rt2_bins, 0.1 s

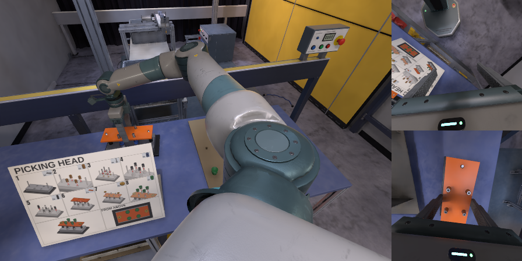R 659 -460 113, -1 0 -100, 55 -84 -1, 88. L 499 154 366, 0 0 -100, 0 100 0, 128. Base. Head -62 45. Camera 95 -74 724, 33 -63 -70, -89 -46 0

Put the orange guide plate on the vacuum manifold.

0 128 128 127 128 128 128 101 128 128 128 128 128 128 0 128 128 128 128 128
